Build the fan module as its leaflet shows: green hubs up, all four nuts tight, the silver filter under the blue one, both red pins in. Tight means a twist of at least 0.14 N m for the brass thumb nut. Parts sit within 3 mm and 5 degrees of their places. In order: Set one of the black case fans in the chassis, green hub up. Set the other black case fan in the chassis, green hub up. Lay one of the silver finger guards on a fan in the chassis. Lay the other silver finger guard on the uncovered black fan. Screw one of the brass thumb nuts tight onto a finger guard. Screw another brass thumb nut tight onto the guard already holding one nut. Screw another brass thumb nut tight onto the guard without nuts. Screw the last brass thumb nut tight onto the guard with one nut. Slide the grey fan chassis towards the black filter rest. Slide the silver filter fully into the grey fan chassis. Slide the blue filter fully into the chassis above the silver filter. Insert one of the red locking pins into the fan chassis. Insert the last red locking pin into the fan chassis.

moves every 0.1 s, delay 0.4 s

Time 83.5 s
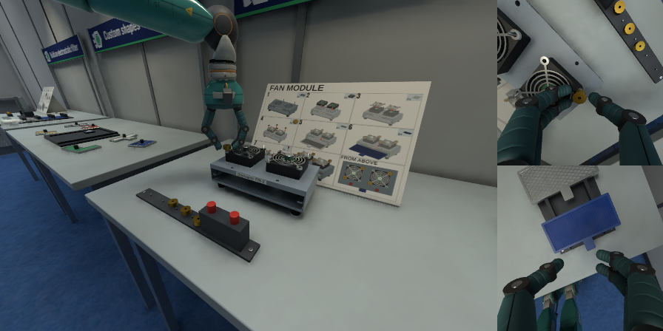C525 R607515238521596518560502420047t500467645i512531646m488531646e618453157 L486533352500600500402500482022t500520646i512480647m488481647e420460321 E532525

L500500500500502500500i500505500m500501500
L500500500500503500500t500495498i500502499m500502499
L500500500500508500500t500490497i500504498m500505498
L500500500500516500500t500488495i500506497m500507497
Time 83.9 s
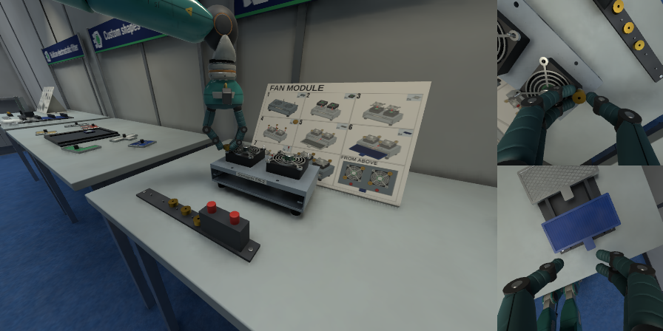C525 R607515238521596518560502420047t500467645i512531646m488531646e618453157 L486533352500600500401500483014t500517646i512486647m488486647e420460321 E532525

L500500500500532500500t500491497i500505498m500506498
L500500500500547500500
L501500500500554500500t500492497m500506498e500499500
L501500500500555501500
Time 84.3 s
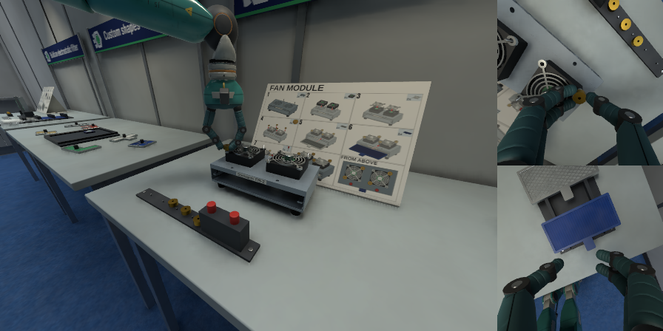C525 R607515238521596518560502420047t500467645i512531646m488531646e618453157 L486533352500600500400500493012t500516646i512487647m488487647e420460321 E532525

L501500500500555501500
L501500499500556500500t500490497i500505498m500506498
L500500499500556500500t500489496i500506498m500507497
L500500499500555501500
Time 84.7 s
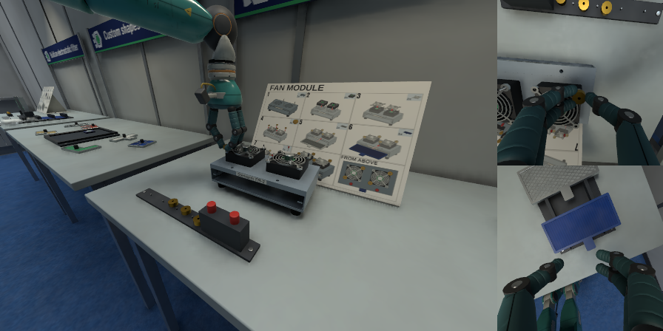C525 R607515238521596518560502420047t500467645i512531646m488531646e618452157 L486533352500600500419500558011t500516645i512488646m488487646e420460321 E532525

L500500499500555501500m500507497
L500500499500555501500e500499500
L500500498500555501500
L499500498500556501500
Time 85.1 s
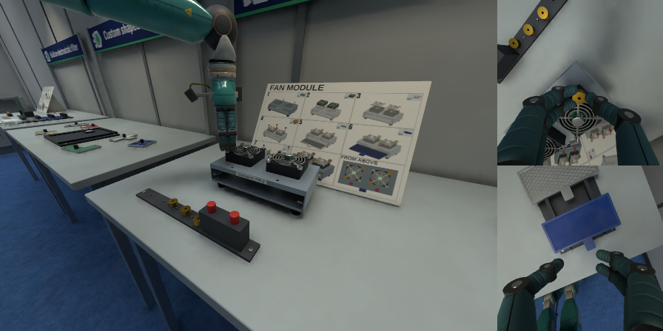C525 R607515238521596518560502420047t500467645i512531646m488531646e618452157 L486533352500600500489500599010t500515646i512488646m488488646e419461321 E532525

L499500499500556500500
L499500499499555501500
L499500499500555501500
L499500499500555501500e500500500
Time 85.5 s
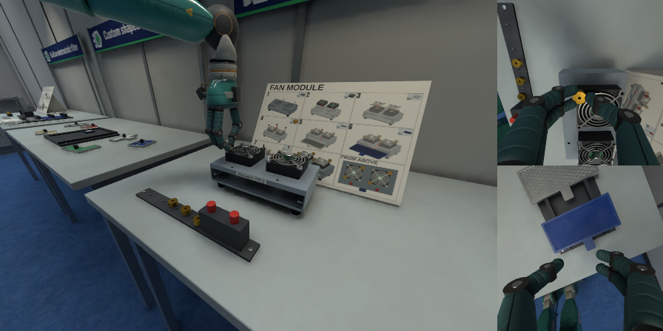C525 R607515238521596518560502420047t500467645i512531646m488531646e618452157 L486533352500600501566500576010t500515646i512489646m488488646e420461322 E532525

L498500499500555501500
L498500499500556501500
L498500500500556501500
L498500500500555501500
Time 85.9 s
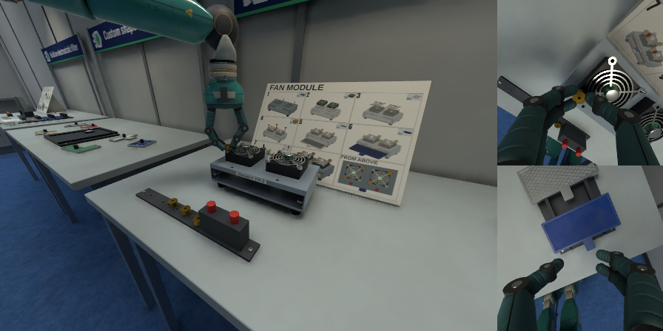C525 R607514238521596518560502420047t500467645i512531646m488531646e618452157 L487533352500600500600500502010t500515646i512488646m488488646e419463322 E532525

L498500500500555501500e500498500
L498500500500555501500
L499500501500555501500
L499500501500555500500
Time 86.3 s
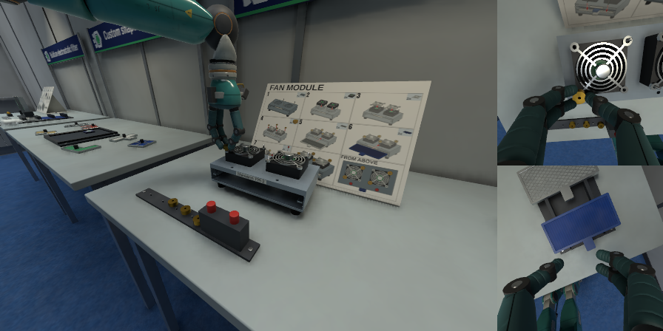C525 R607515238521596518560502420047t500467645i512531646m488531646e618452157 L487533352500600500569500427010t500515646i512488646m488488646e419463322 E532525

L499500501500555500500
L499500501500555501500
L500500501500555501500
L500500501500552501500e501498500
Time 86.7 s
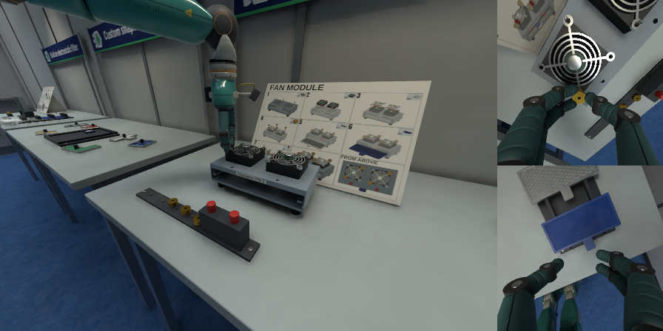C525 R607514238521596518560502420047t500467645i512531646m488531646e618452157 L486533352500600500493500400010t500515646i512488646m488488646e419463322 E532525

L500500500500533500500
hold
hold
hold
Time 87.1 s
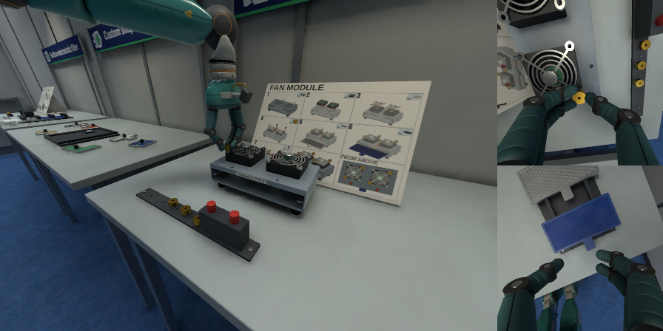C525 R607514238521596518560502420047t500467645i512531646m488531646e618452157 L486533352500600500416500445010t500515646i512488646m488488646e419464322 E532525

Lt500494498i500503499m500503499
L500500500500497500500t500501500i500501500m500501500
L500500500500488500500t500502500i500498500m500499500
L500500500500477500500t500503500i500497500m500497500
L500500500500463500500t500503500i500496500m500496500
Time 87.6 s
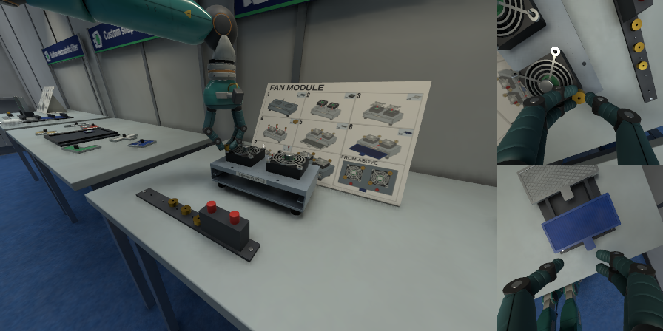C525 R607515238521596518560502420047t500467645i512531646m488531646e618452157 L486533352500600500411500453010t500515646i512488646m488488646e419464322 E532525

L500500500500452500500t500505500i500492500m500494500
L500500500500447500500i500493500m500495500
L501500500500445499500t500502500i500495500
L501500500500445499500i500498500e501496500
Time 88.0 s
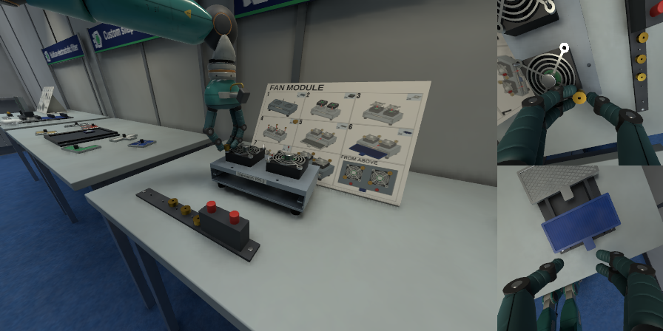C525 R607515238521596518560502420047t500467645i512531646m488531646e618452157 L486533352500600500426500433016t500518646i512486646m488485647e419464322 E532525

L500500500500445500500
L500499501500445500500
L500500500500446499500
L500500500500446499500
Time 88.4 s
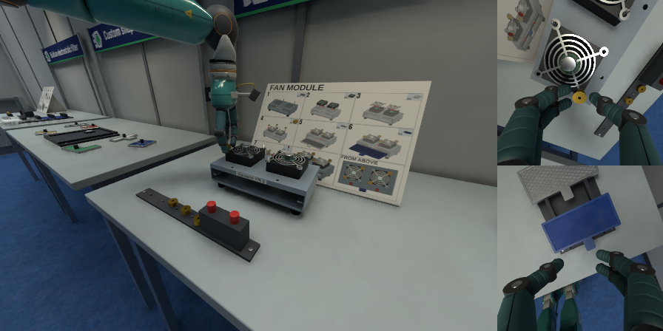C525 R607515238521596518560502420047t500467645i512531646m488531646e618452157 L486533352500600500497500400026t500522646i512479647m488480647e419464322 E532525

L500500500500445500500
L500500500500445500500e501496500
L500500500500445500500
L500500501500446499500
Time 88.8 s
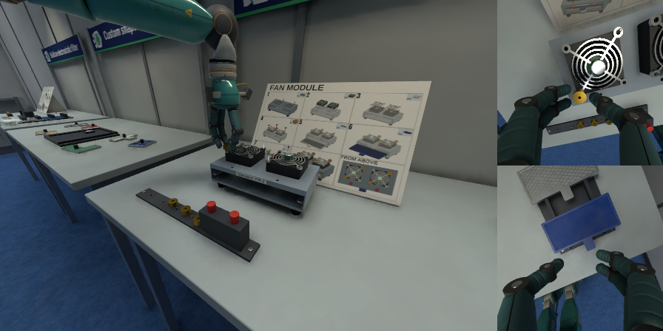C525 R607515238521596518560502420047t500467645i512531646m488531646e618452157 L486533352500600500571500430026t500522646i512479647m488480647e419463322 E532525

L500500500500446499500
L500500500500445500500
L500500500500445500500
L500500500500445500500e501496500
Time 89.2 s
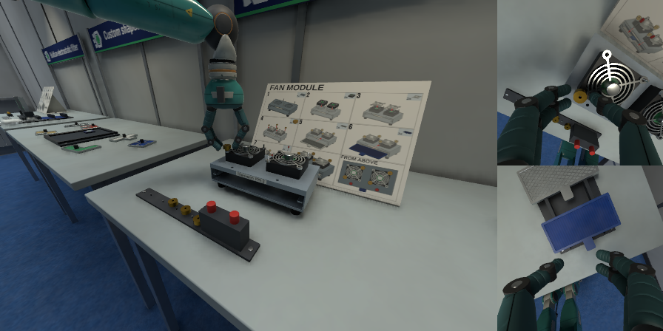C525 R607515238521596518560502420047t500467645i512531646m488531646e618452157 L486533352500600500600500505026t500522646i512479647m488480647e419462322 E532525

L500500500500446500500
L500500500500446500500
L500500500500445499500
L500500500500445499500
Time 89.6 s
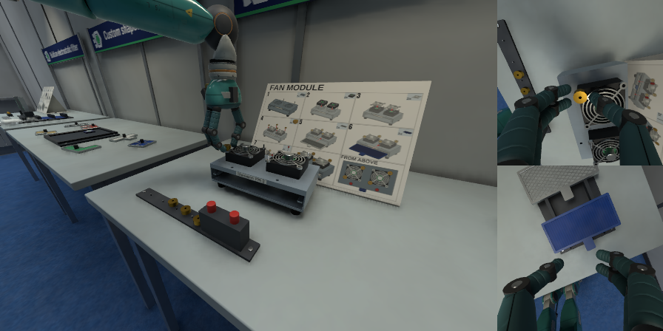C525 R607514238521596518560502420047t500467645i512531646m488531646e618452157 L486533352500600500564500576026t500522646i512479647m488480647e419462322 E532525

L500500500500445500500e501496500
L500500500500446500500
L500499500500446499500
L500500500500445499500
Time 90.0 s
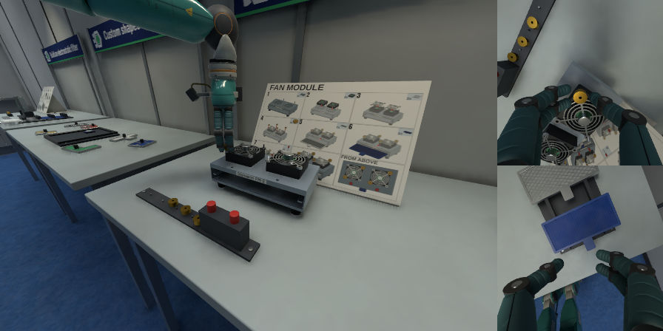C525 R607514238521596518560502420047t500467645i512531646m488531646e618452157 L486533352500600500478500597026t500522646i512479647m488480647e420461322 E532525

L500500500500445500500
L500500500500445500500
L500500500500449499500e500495499
L500500500500468499500
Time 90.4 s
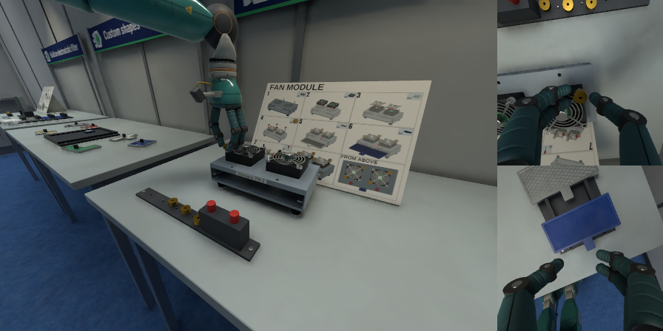C525 R607514238521596518560502420047t500467645i512531646m488531646e618452157 L486533352500600500419500559026t500522646i512479647m488480647e420460322 E532525

L500499500500489500500
L500501500
hold
Lt500495500i500504500m500504500
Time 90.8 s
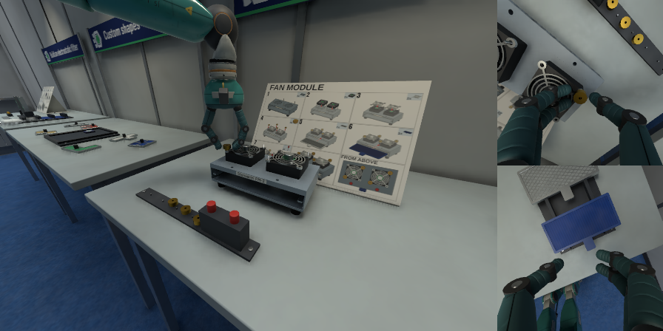C525 R607514238521596518560502420047t500467645i512531646m488531646e618452157 L486533352500600500401500484026t500522646i512479647m488480647e420459321 E532525

Lt500494500i500505500m500505500
Lt500494500m500505500
Lt500499499i500505500m500505500
L500500500500501500500i500505500m500505500
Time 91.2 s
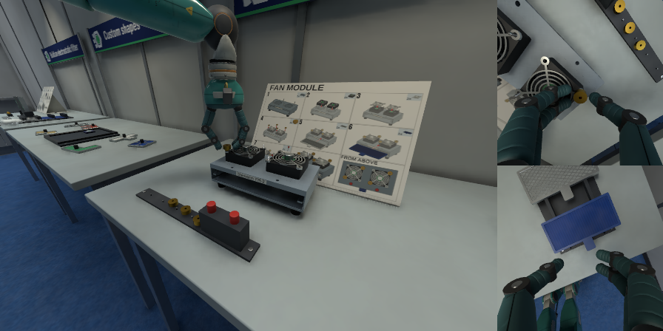C525 R607515238521596518560502420047t500467645i512531646m488531646e618452157 L486533352500600500402500483026t500522646i512479647m488480647e420459322 E532525

Li500505500m500505500
L500500500500501500500i500505500m500505500
L500500500500502500500i500505500m500500499
L500500500500503500500i500501500m500502499
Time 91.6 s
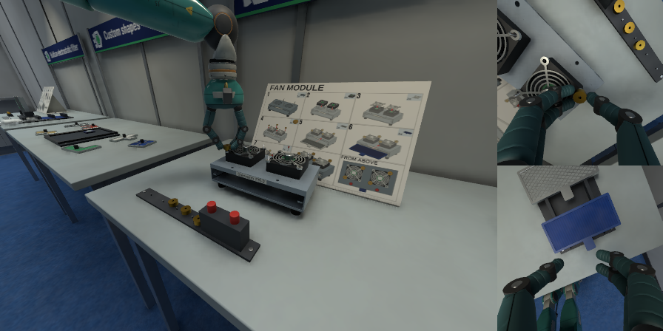C525 R607515238521596518560502420047t500467645i512531646m488531646e618452157 L486533352500600500401500483016t500518646i512485647m488486647e420459322 E532525

L500500500500508500500t500495498i500503498m500504498
L499500500500516500500t500492497i500505497m500507498
L499500500500532501500
L500500500500547501500
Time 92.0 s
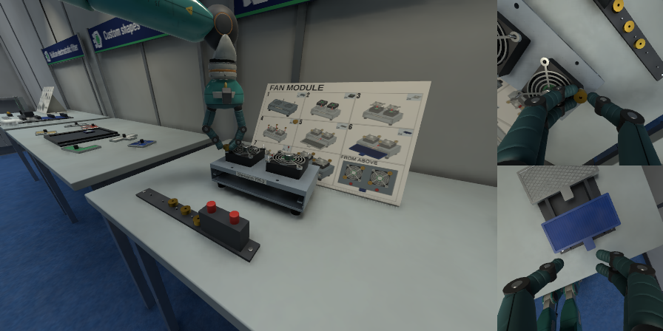C525 R607515238521596518560502420047t500467645i512531646m488531646e618452157 L487533352500600500401500485014t500519645i512489647m488488647e420459322 E532525

L500500500500554500500
L500500500500555500500i500505498
L500500500500555501500
L500500500500555501500
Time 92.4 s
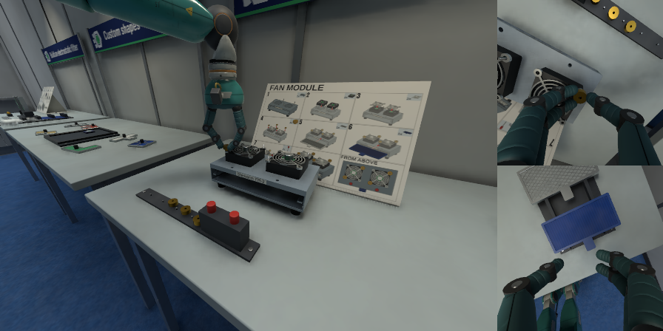C525 R607515238521596518560502420047t500467645i512531646m488531646e618452157 L486533352500600500405500531011t500517645i512489646m488489647e420460322 E532525

L500500500500555500500e500499500
L500500500500556500500
L500500500500555500500
L500500500500555501500
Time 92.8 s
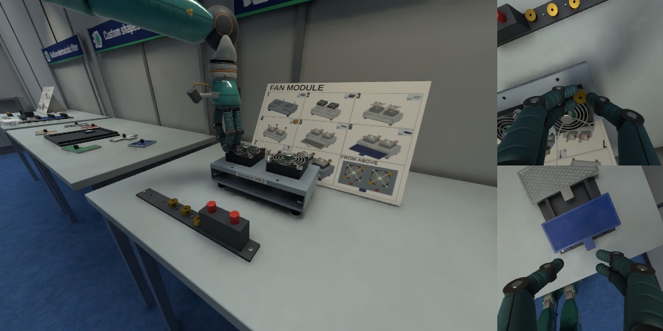C525 R607515238521596518560502420047t500467645i512531646m488531646e618452157 L486533352500600500450500586011t500517645i512489646m488489647e420461322 E532525

L500500500501555501500
L500500500500556500500
L500500500500556500500
L500500500500555500500e500498500
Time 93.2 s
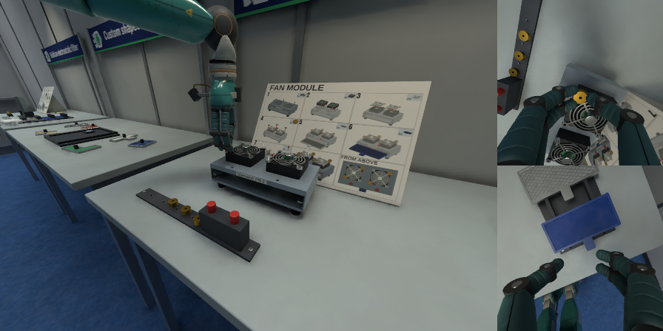C525 R607515238521596518560502420047t500467645i512531646m488531646e618452157 L486533352500600500530500595011t500517645i512489646m488489647e420461322 E532525

L500500500500555500500
L501500500500555501500
L500500500500555501500
L500500500500555500500
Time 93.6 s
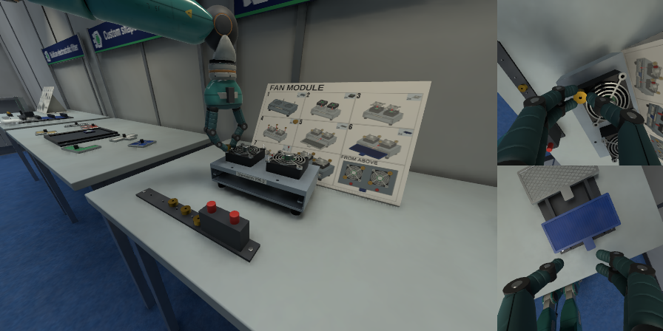C525 R607515238521596518560502420047t500467645i512531646m488531646e618452157 L486533352500600500591500542011t500517645i512489646m488489646e419463322 E532525

L500500500500555500500
L500500500500556500500
L501500500500556500500e500498500
L500500500500555500500
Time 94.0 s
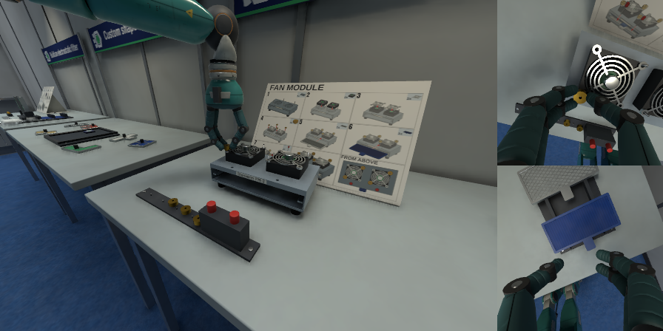C525 R607514238521596518560502420047t500467645i512531646m488531646e618452157 L486533352500600500588500452011t500517645i512489646m488489646e419463322 E532525

L500500499500555500500
L500500500500555501500
L500500500500555501500
L500500499500555500500
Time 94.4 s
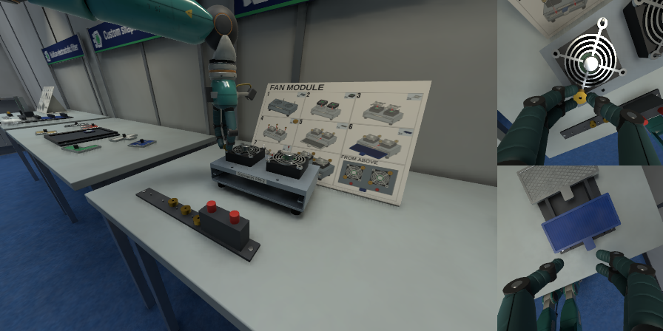C525 R607514238521596518560502420047t500467645i512531646m488531646e618452157 L486533352500600500533500406011t500517645i512489646m488489647e419463322 E532525

L500500499500555500500
L500500500500552501500
L500500500500533501500
hold
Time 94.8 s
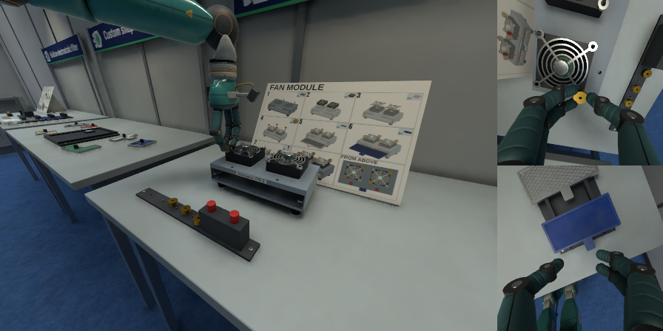C525 R607514238521596518560502420047t500467645i512531646m488531646e618452157 L486533352500600500453500412011t500517645i512489646m488489647e419464322 E532525

hold
hold
L500500500500499500500t500497499i500503499m500503499
L500500500500497500500t500501500i500501500m500501500e500496499
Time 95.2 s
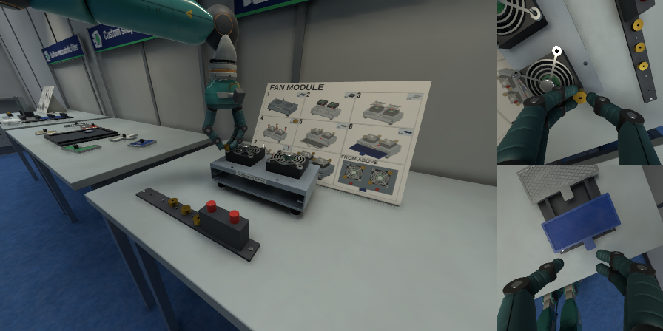C525 R607514238521596518560502420047t500467645i512531646m488531646e618452157 L486533352500600500411500454011t500517645i512489646m488489647e419464322 E532525

L500500500500488500500t500502500i500498500m500498500
L500500500500477500500t500503500i500497500m500497500
L499501499500463499500t500503500i500496500m500496500
L500499500500452499500t500503500i500492500m500492500
L500499500500447500500t500501500
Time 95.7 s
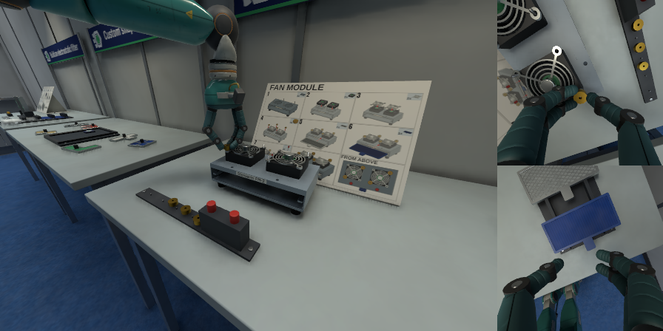C525 R607514238521596518560502420047t500467645i512531646m488531646e618452157 L486533352500600500412500452012t500518645i512489646m488489647e419464322 E532525

L500500500500445500500
L500500500500445499500e500496500
L500500500500445499500
L500499500500446499500
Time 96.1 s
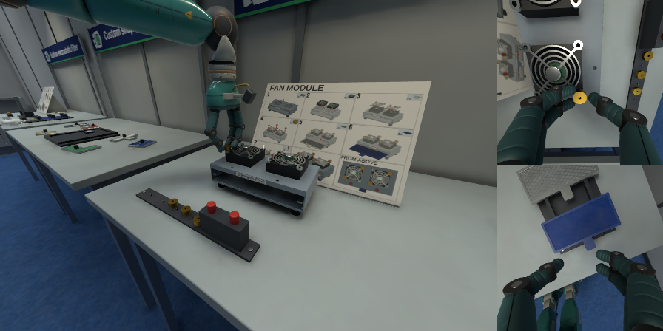C525 R607515238521596518560502420047t500467645i512531646m488531646e618453157 L486533352500600500448500415020t500522645i512484646m488484647e419464322 E532525

L500500500500446500500
L500500500500445500500
L500500500500445499500
L500500500500445499500e500496500
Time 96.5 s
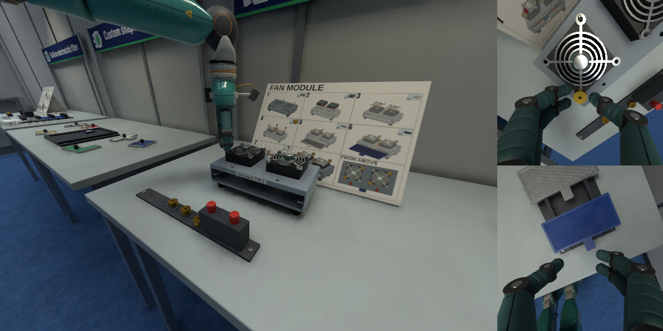C525 R607515238521596518560502420047t500467645i512531646m488531646e618452157 L486533352500600500527500404025t500522645i512480646m488479647e419463322 E532525

L500500500500445500500
L500500500500446500500
L500500500500446500500
L500500500500445499500
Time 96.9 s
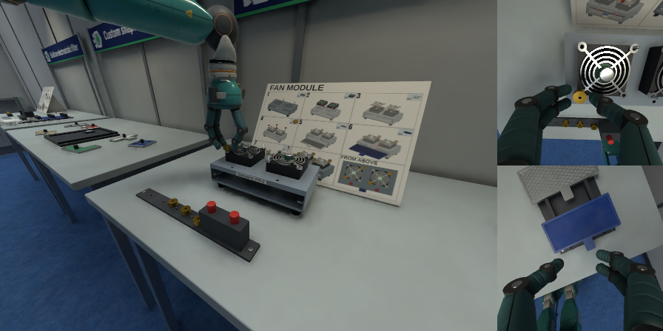C525 R607515238521596518560502420047t500467645i512531646m488531646e618452157 L486533352500600500589500455025t500522645i512480646m488479647e419463322 E532525

L500500500500445499500e501496500
L500500500500445500500
L500499500500445500500
L500500500500446500500
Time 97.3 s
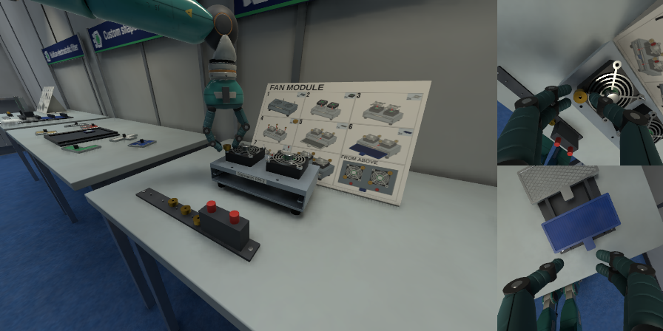C525 R607514238521596518560502420047t500467645i512531646m488531646e618452157 L486533352500600500590500544025t500522645i512480646m488479647e419462322 E532525

L500500501500446499500
L500500500500445499500
L500500500500445500500
L500500500500446500500e502496500
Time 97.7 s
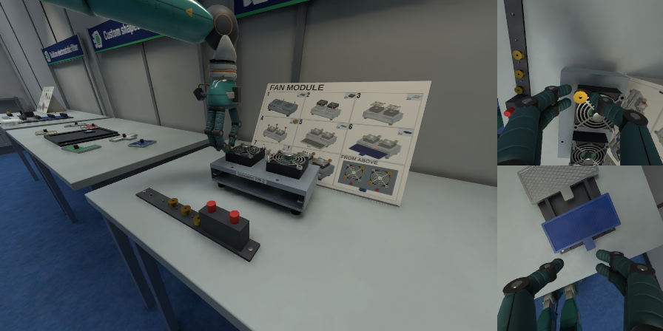C525 R607514238521596518560502420047t500467645i512531646m488531646e618452157 L486533352500600500538500593025t500522645i512480646m488479647e420461322 E532525

L500500500500446499500
L500499500500445499500
L500501500500445500500
L500500500500445500500
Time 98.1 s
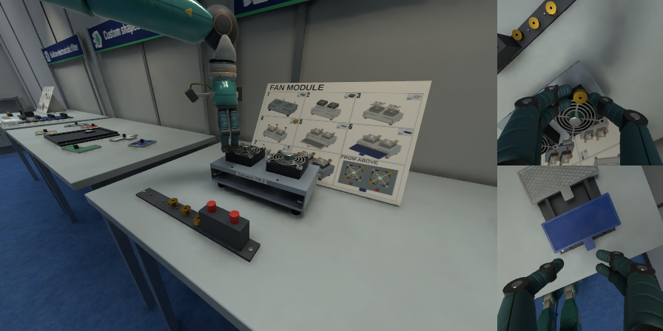C525 R607514238521596518560502420047t500467645i512531646m488531646e618452157 L486533352500600500458500591025t500522645i512480646m488479647e420461322 E532525

L500500500500449499500e500496500
L500500500500468499500
hold
hold
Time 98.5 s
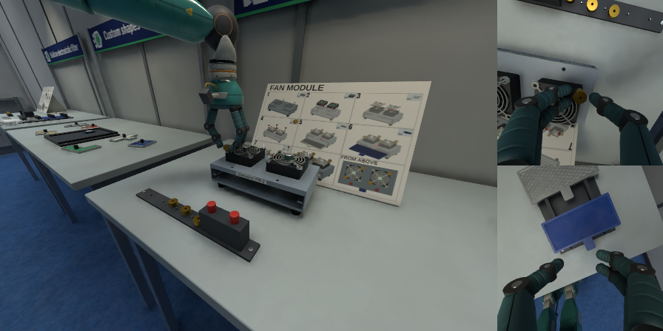C525 R607515238521596518560502420047t500467645i512531646m488531646e618452157 L486533352500600500405500531025t500522645i512480646m488479647e420460322 E532525

hold
Lt500497501i500503501m500505500
Lt500496501i500504501
Lt500496500i500505500m500506500
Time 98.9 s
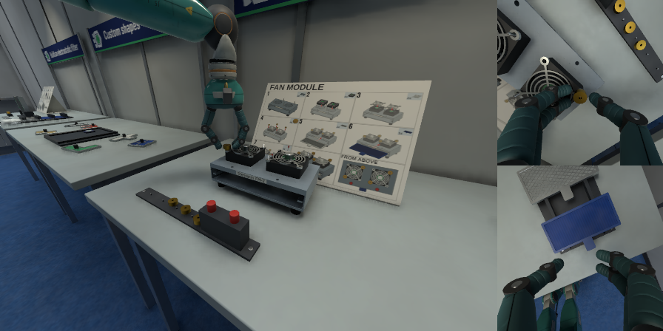C525 R607514238521596518560502420047t500467645i512531646m488531646e618452157 L486533352500600500402500482025t500522645i512480646m488479647e420459322 E532525

Lt500494500i500506500m500506500
L500500500500501500500t500499500i500506500m500506500
Li500506500m500506500
L501500500500502500500t500498499i500502499m500501499
L500500500500504500500t500493497i500503498m500503498
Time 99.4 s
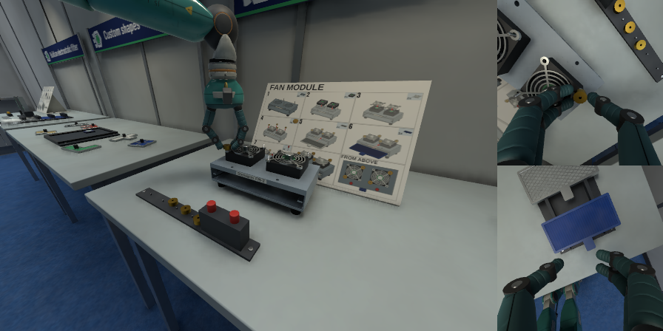C525 R607514238521596518560502420047t500467645i512531646m488531646e618452157 L486533352500600500401500483018t500519646i512483647m488484647e420459322 E532525

L500500500500508500500t500488496i500505497m500506497
L500500500500516500500t500486495i500508497m500508497
L500500500500532500500t500488496
L501499500500547501500m500508497
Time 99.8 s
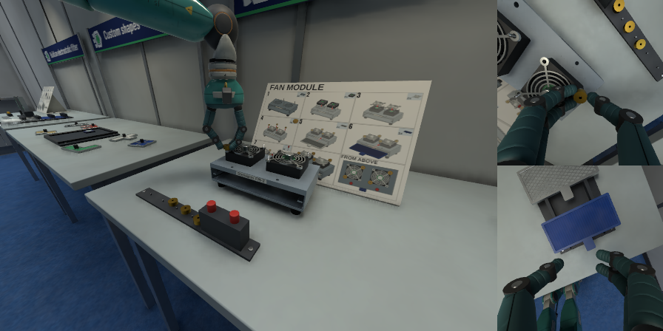C525 R607514238521596518560502420047t500467645i512531646m488531646e618452157 L487533352500600500401500485014t500519646i512487647m488488647e420459322 E532525

L501499500500553501500
L501500500500555500500
L501500500500555500500
L501500499500555501500e501499500
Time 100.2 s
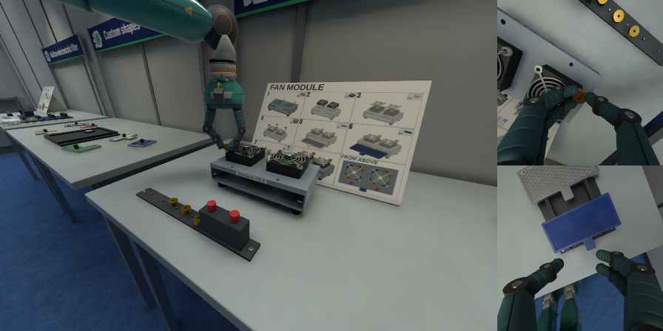C525 R607514238521596518560502420047t500467645i512531646m488531646e618452157 L486533352500600500401500513010t500515645i512488646m488488646e420460322 E532525

L501500499500556501500
L500500499500556500500
L500500499500555500500
L500500499500555501500
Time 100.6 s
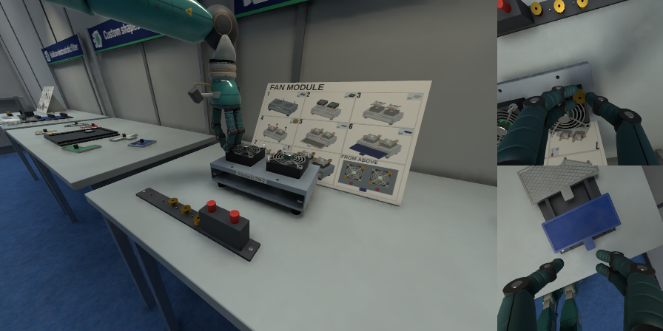C525 R607514238521596518560502420047t500467645i512531646m488531646e618452157 L486533352500600500450500586010t500516646i512489646m488489646e420461322 E532525

L500500499500555501500
L500500499500555501500e500499500
L500500500500555501500
L500500500500555501500
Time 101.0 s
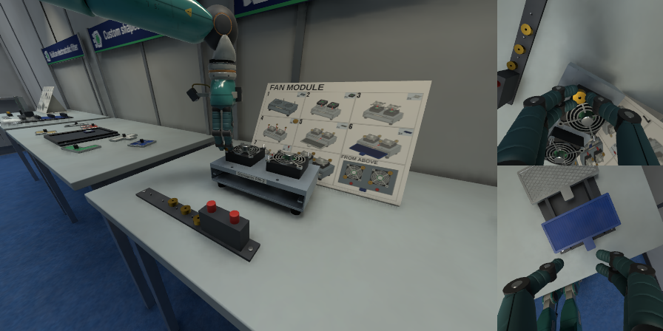C525 R607514238521596518560502420047t500467645i512531646m488531646e618452157 L486533352500600500520500598010t500516646i512489646m488489646e419461322 E532525

L499500500500555500500
L499500500500556500500
L500500500500555501500
L500500500500555501500e501498500
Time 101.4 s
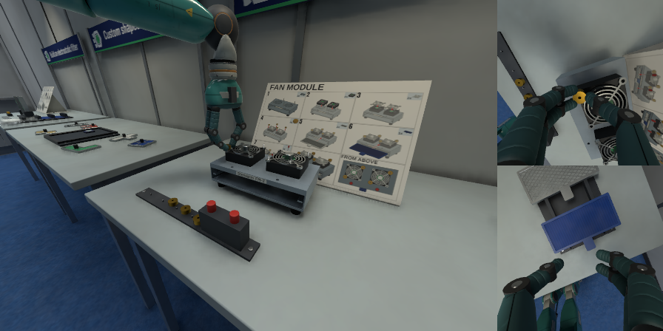C525 R607514238521596518560502420047t500467645i512531646m488531646e618452157 L487533352500600500586500551010t500516646i512489646m488489646e420462322 E532525

L499500500500555500500
L499500500500555500500
L500500500500555501500
L500500500500556501500
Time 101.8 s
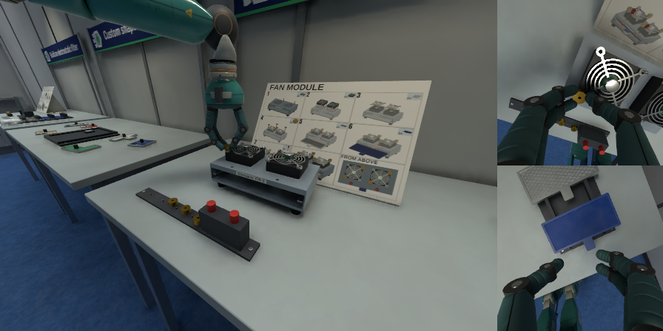C525 R607514238521596518560502420047t500467645i512531646m488531646e618452157 L487533352500600500592500461010t500515646i512489646m488489646e419462322 E532525

L500500501500556500500
L500500501500555500500
L500500500500555500500e500498500
L500500500500555501500
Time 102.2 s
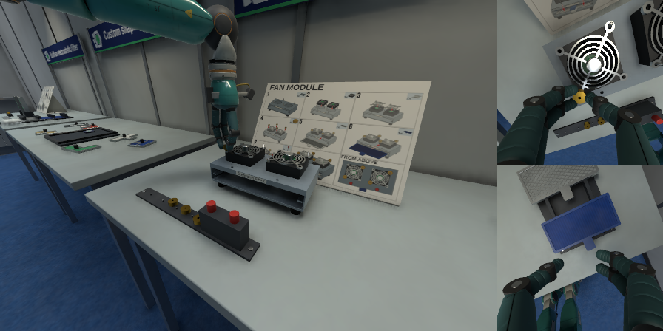C525 R607514238521596518560502420047t500467645i512531646m488531646e618452157 L486533352500600500543500410010t500516646i512489646m488489646e419463322 E532525

L500500501500555501500
L500500501500552500500
L500500500500532500500
L501500500500511500500
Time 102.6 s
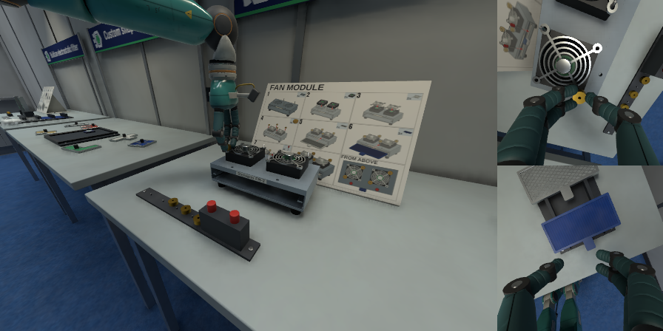C525 R607514238521596518560502420047t500467645i512531646m488531646e618452157 L486533352500600500462500407010t500516646i512489646m488489646e419463322 E532525

hold
hold
L501500500500499500500t500494498i500503499m500504499
L501500500500497500500t500501500i500501500m500501500
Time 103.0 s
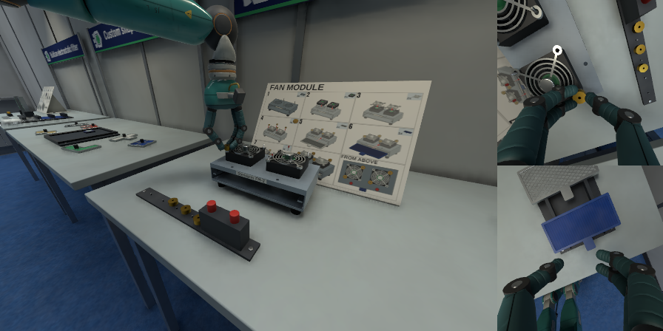C525 R607514238521596518560502420047t500467645i512531646m488531646e618452157 L486533352500600500412500452010t500515646i512489646m488489646e419464322 E532525

L501500500500488500500t500501500i500498500m500499500
L500500500500477500500t500502500i500497500m500497500
L500500500500463500500t500503500i500495500m500496500
L500500500500452499500t500505500i500492500m500492500
